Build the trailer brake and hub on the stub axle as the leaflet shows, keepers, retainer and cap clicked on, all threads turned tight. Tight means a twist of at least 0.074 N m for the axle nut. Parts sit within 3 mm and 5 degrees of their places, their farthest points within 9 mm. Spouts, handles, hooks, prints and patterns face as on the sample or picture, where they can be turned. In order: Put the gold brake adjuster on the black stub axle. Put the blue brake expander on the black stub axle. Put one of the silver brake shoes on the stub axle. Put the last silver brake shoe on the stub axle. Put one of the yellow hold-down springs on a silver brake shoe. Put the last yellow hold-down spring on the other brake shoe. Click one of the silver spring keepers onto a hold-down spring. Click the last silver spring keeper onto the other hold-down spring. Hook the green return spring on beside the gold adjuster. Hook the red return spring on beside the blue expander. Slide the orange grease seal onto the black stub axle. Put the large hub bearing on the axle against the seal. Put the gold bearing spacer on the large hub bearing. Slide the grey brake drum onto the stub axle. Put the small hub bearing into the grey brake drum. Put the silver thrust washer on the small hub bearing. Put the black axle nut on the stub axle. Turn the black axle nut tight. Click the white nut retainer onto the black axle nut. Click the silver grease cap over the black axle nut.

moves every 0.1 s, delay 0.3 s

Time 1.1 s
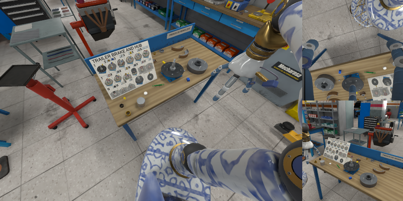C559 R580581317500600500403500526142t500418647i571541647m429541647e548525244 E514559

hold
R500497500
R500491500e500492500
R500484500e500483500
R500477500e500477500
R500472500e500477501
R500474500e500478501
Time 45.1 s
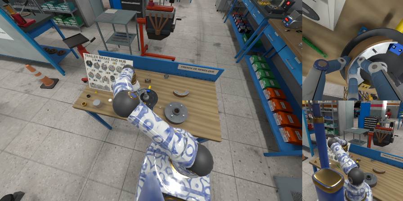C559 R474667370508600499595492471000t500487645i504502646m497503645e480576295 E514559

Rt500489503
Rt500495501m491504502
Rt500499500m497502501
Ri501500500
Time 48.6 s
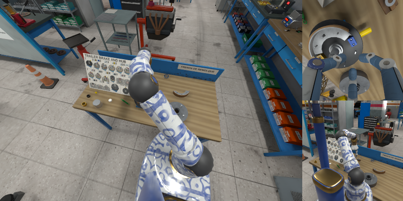C559 R501646379505600500594496533030t500477647i520511646m480512647e497560301 E514559

R539513499499482501500
R539514499499481501500e517498511
R539514499499481500500
R539514499499481500500
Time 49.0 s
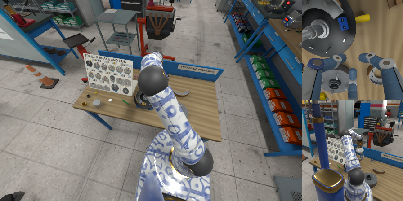C559 R517652379504600500582497557030t500477647i520511646m480512647e505557305 E514559

R539514500499481501500
R540514499499481501500
R539514499500481501500
R538514499500481500500
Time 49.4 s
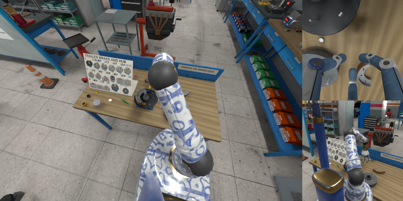C559 R533658378503600500563498577030t500477647i520511646m480512647e513556310 E514559

R539515499500481500500
R539515499500481501500
R539514499500482501500
R538513499500482501500e525508511
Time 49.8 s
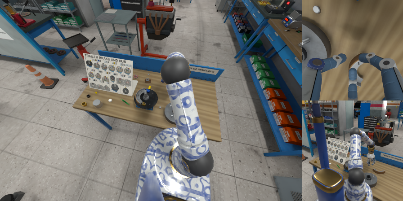C559 R549664378502600500540499592030t500477647i520511646m480512647e523556315 E514559

R535513499500483500500
R528515499500486500500
R520516499500491500500
R511510500500496500500
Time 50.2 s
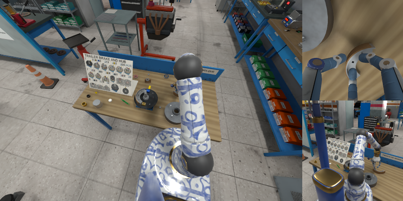C559 R565670377500600500514500599030t500477647i520511646m480512647e535559320 E514559

R503504500
hold
R499500499500500500500
R500501500
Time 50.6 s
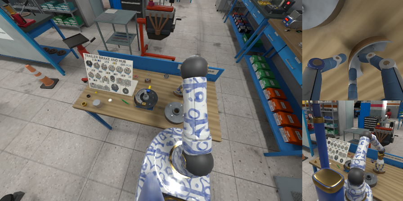C559 R574676377500600500499500600030t500477647i520511646m480512647e541562323 E514559

R500507502
R499513504500501500500
R499516503
R500515501
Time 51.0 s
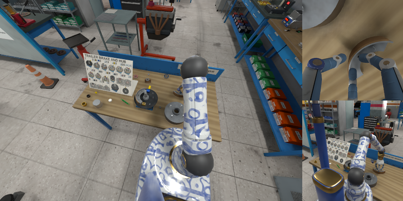C559 R574676377500600500499500600030t500477647i520511646m480512647e541562323 E514559

R500509500
hold
R500500500
Rt500503500i498499500m502498500
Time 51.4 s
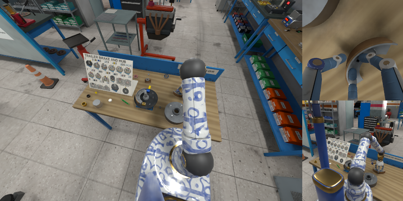C559 R574682378500600500500500600030t500477647i520511646m480512647e542566325 E514559

Rt500505500i496498500m504497500
Rt500505500
Rt500505500i496498500m504498500
Rt500505500i496498500m504498500
Rt500505500i496498500m504498500
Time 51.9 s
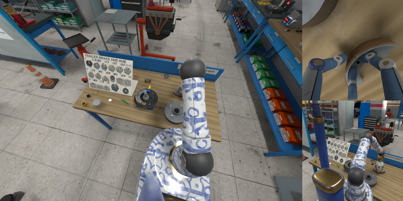C559 R574683378500600500500500600026t500479647i519511647m481511647e542567326 E514559

Rt500505500i496497500m504497500
Rt500500499i496497500m504497500
Rt500499500i496497500m505497500
Ri495497500m505497500
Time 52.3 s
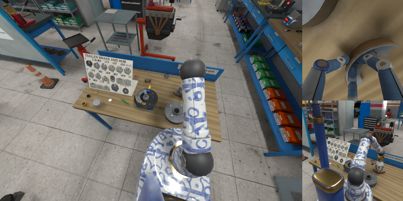C559 R574683378500600500500500600016t500485647i514508647m486508647e542567326 E514559

Ri495497500m505497500
Ri495497499m506497499
Ri494497499m506496499
Rt500513494i485491490m515491490
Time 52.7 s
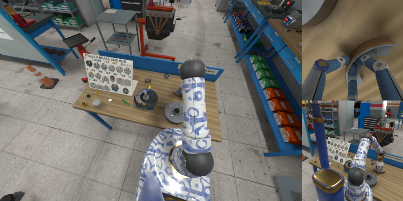C559 R574683378500600500500500600010t500484647i510506647m490506647e542567326 E514559

Rt500524486i473484477m527484476
Rt500532478i466480464m535480463
Rt500530479i467481466m533480465
Rt500530480m533480466
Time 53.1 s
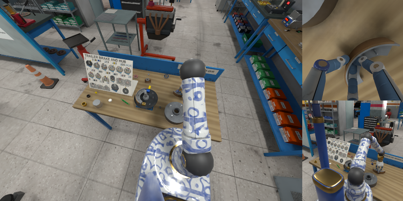C559 R574683378500600500500500600004t500485647i506504647m494504648e542567326 E514559

Ri467481467
hold
hold
hold
hold
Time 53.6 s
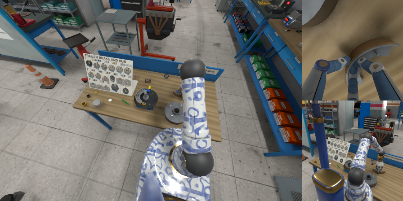C559 R574683378500600500500500600000t500488646i504503645m496504646e542567326 E514559

R500498500
hold
Rm532480466
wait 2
R499485499500499500500
R496472499500497500500
R487468497500491500500
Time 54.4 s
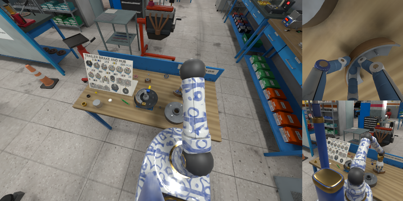C559 R574683378500600500500500600000t500488646i504503645m496503646e542567326 E514559

R478471495500485500500
R473474495500482500500
R472475495500481500500
R472477494500481500500
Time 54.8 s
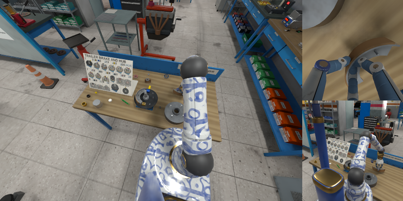C559 R571674378500600500494500600000t500488645i503504645m496504646e541561322 E514559

R471478493500480500500
R470479492499480500500
R469481492499481500500e489487485
R469484492500481501500e489489485
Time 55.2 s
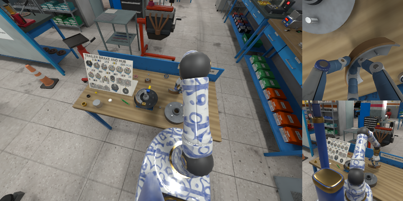C559 R560664375500600500468500595000t500488645i503504645m496504646e536553315 E514559

R468486491500481501500e491489485
R467488489500481500500
R466490489500481500500
R465493489499480500500
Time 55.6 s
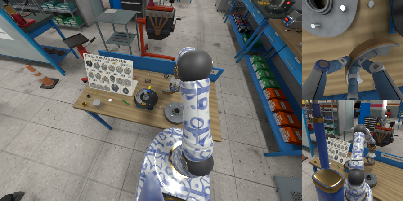C559 R547657372500600500442500582000t500488645i503504645m496504646e532547308 E514559

R466495489499480500500
R466496488500481501500
R466496487500481501500
R468496488500481500500
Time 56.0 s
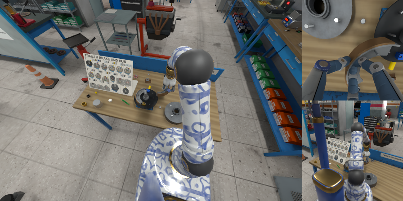C559 R533653368500600500422500562000t500488645i503504645m496504646e529543302 E514559

R469498489500483500500
R475503491500487501500
R482509493499492501500
R490516497499496501500
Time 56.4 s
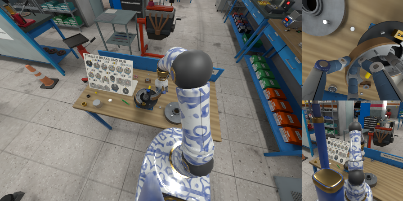C559 R519651363500600500408500538000t500488645i504503645m496504646e526541298 E514559

R496520499
R500514500
R501505500
hold
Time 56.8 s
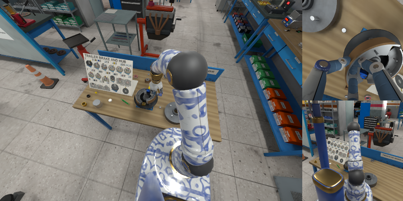C559 R511655360500600499403500525000t500488645i504503645m496504646e523542299 E514559

hold
R500500500501500502500
R501502501503500505500
R501503502503500505500
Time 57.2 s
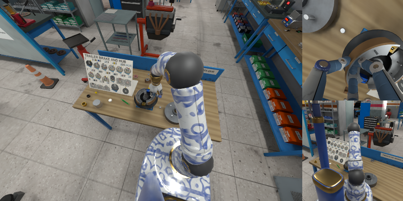C559 R511659360500600499403500525000t500488645i504503645m496504646e523544301 E514559

R501503501
R500504500500500501500
R500505499
R501505500
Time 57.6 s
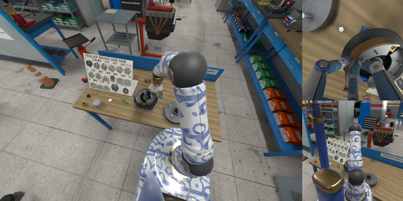C559 R511660361495600502403494525000t500488645i504503645m496504646e525543301 E514559

R501505500
R500505500
R500505499
R500504500
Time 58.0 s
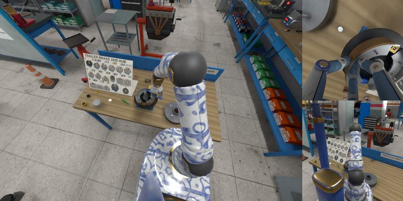C559 R511663361494600502403494525000t500488645i504503645m496504646e525544302 E514559

R500504500
R500504500
R500505499
R500504499
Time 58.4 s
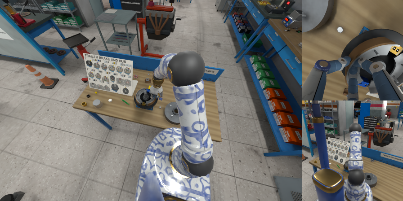C559 R511665361494600502403494525000t500488645i504504645m496504646e525545304 E514559

hold
hold
Rt500528481i469481468m532480467
R500498500t500520487i478486479m523485478
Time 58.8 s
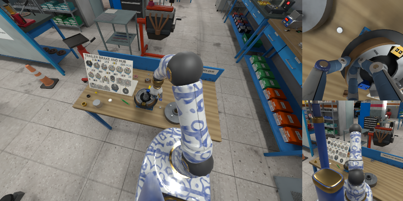C559 R511667361494600502403494525000t500488645i504504645m496504646e525546305 E514559

Rt500503497i498497495m502497494
Rt500491501i514507501m486506500
R500498500t500489501i515507501m485507501
R500496500t500489501
R501494500t500494501i508504502
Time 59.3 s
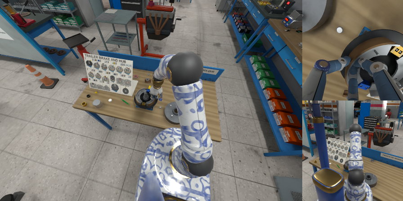C559 R511667361494600502403494525001t500487645i505504645m495504645e525546305 E514559

R501492500t500499501
R500494500t500501500
Re496499497
hold
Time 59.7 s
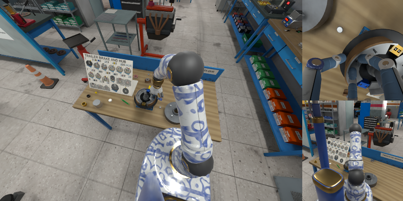C559 R511666361494600502403494525029t500476646i519511646m481511646e525545304 E514559

hold
R500496500
R500491499
R499482497
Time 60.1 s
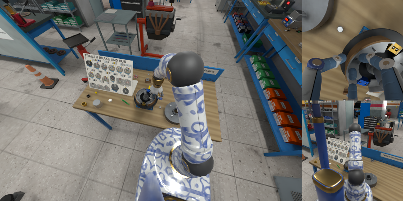C559 R511664361494600502403494525030t500477646i520511647m480511646e524545303 E514559

R498477493
R494481480500500499500
R490489465499500498500
R487495457
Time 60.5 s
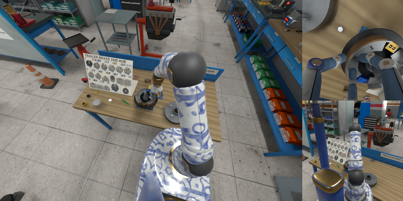C559 R511660361494600502403493525030t500477646i520511647m480511646e525543301 E514559

R487498458499500498500
R489500465
R491500473
R495500485
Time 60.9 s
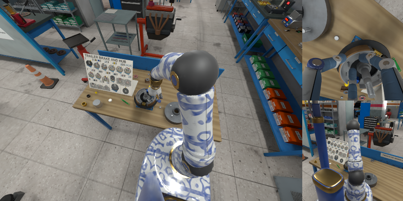C559 R507655348496600502403495525030t500477646i520511647m480511646e525537291 E514559

R499500494
hold
hold
hold
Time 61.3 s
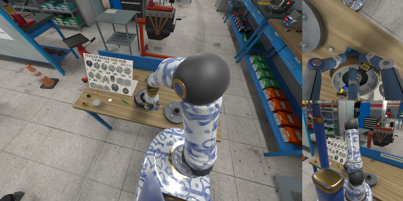C559 R503655337497600502403497525030t500477646i520511647m480511646e525534284 E514559

B500503500
B501507500
B502512500
B503517500
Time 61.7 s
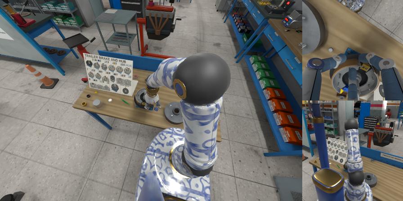C559 R503655337497600501403497525030t500477646i520511647m480511646e525534284 E514559

B504522500
B505527500
B506532501
B506536501
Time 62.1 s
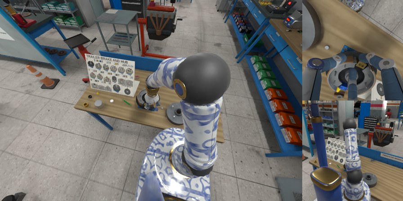C559 R503655337497600501403497525030t500477646i520511647m480511646e526534284 E514559

B506540500
B507543500
B508547500
B509550501
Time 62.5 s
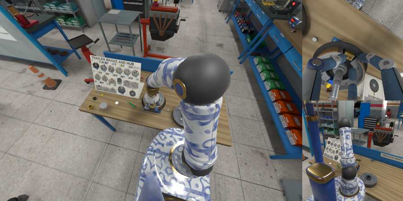C559 R503655337497600501403497525030t500477646i520511647m480511646e527534283 E514559

B509553500
B509554501
B509556500
B510558501
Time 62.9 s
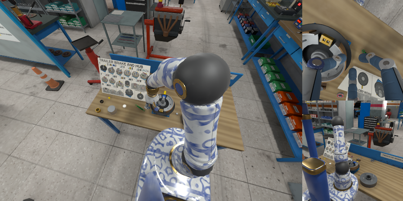C559 R503655337497600501403497525030t500477646i520511647m480511646e527534283 E514559

B510559500
B510559501
B510559500
B510559501
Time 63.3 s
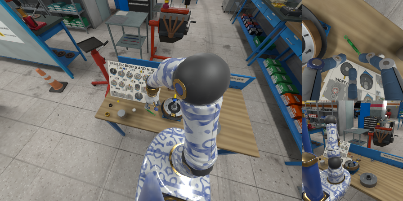C559 R503655337497600501403497525030t500477646i520511647m480511646e528534283 E514559

B510558500
B510557501
B510555500
B509552500
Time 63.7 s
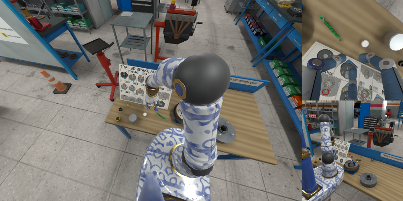C559 R503655337497600501403497525030t500477646i520511647m480511646e528534283 E514559

B508549500
B508547501
B507544501
B507540500
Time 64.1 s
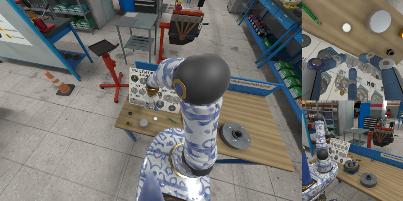C559 R503655337497600501403497525030t500477646i520511647m480511646e527534283 E514559

B506536500
B506531500
B504527500
B504522500
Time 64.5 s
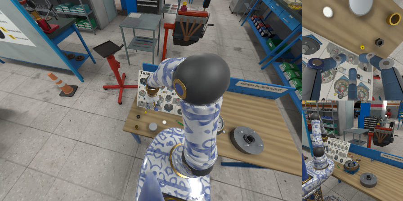C559 R503655337497600501403497525030t500477646i520511647m480511646e527534283 E514559

B503517500
B502512501
B501507500
hold
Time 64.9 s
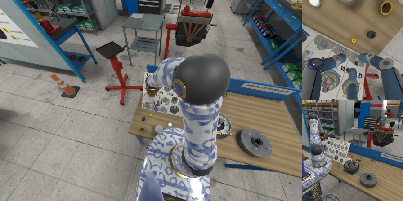C559 R503655337497600501403497525030t500477646i520511647m480511646e526534284 E514559

hold
hold
hold
R501514497
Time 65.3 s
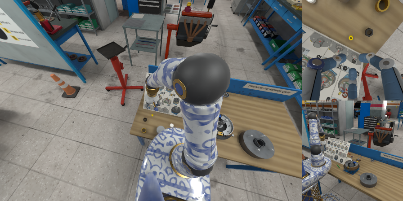C559 R503655337497600501403497525030t500477646i520511647m480511646e525534284 E514559

R503529495500500499500
R503542493499501498500
R503546491499501498500
R503542492
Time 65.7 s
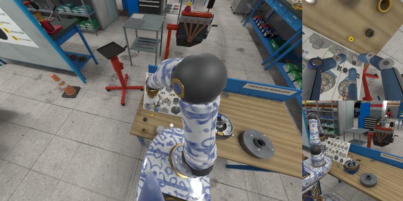C559 R504659336497600501403497525030t500477646i520511647m480511646e524534285 E514559

R502533495
R501518497500500500500
R500506499
hold
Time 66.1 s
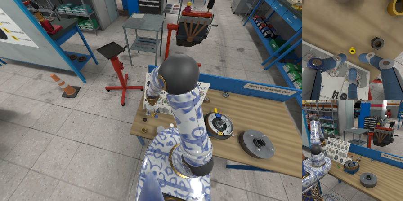C559 R505676333500600500404500526030t500477646i520511647m480511646e518542295 E514559

hold
R501507500
R502515499
R501518500
